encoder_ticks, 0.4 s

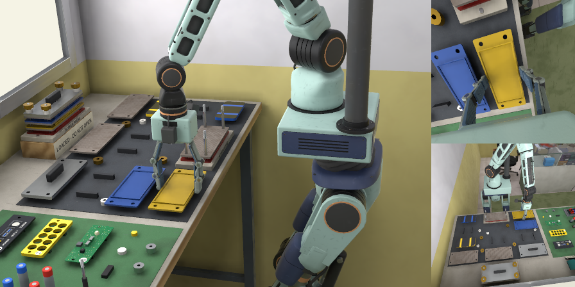R joints -57 29 -19 125 19 28 -68, 325 251 31, 1 0 -100, -100 -2 -1, 83. Torso joints 393. Base. Camera -194 1584 776, 27 -87 -41, -96 -28 -5
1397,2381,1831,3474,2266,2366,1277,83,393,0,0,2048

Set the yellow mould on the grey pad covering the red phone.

1365,2328,1795,3470,2233,2423,1305,74,393,0,0,2048
